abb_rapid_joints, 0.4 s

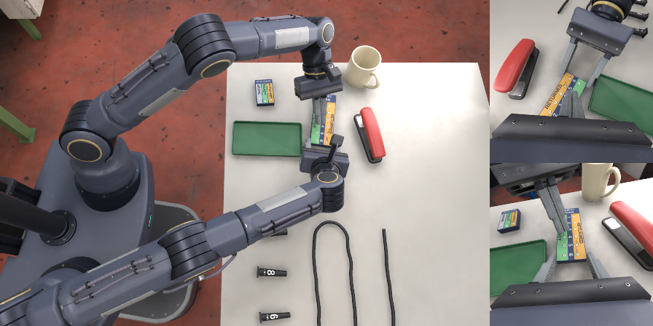R joints -34 92 -12 21 46 56 102, 596 325 18, 0 77 -63, 100 0 0, 60. L joints 11 50 -41 62 53 80 60, 582 385 49, 26 -57 -78, -91 -41 0, 0. Torso joints 476. Camera 457 -78 885, -6 35 -94, 99 16 0
T_ROB_R: MoveAbsJ [-33.6,92.3,-12.5,21.1,46.3,55.9,102.5], vmax, fine, tool0;
T_ROB_R: g_MoveTo 59.9;
T_ROB_L: MoveAbsJ [11.2,50.0,-40.7,61.9,53.2,80.1,59.7], vmax, fine, tool0;
T_ROB_L: g_MoveTo 0.4;
Set_torso [475.6];

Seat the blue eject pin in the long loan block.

T_ROB_R: MoveAbsJ [-33.6,92.4,-12.4,21.1,46.4,55.8,102.3], vmax, fine, tool0;
T_ROB_R: g_MoveTo 49.8;
T_ROB_L: MoveAbsJ [10.9,51.3,-42.2,62.1,55.0,80.1,58.5], vmax, fine, tool0;
T_ROB_L: g_MoveTo 0.0;
Set_torso [476.6];
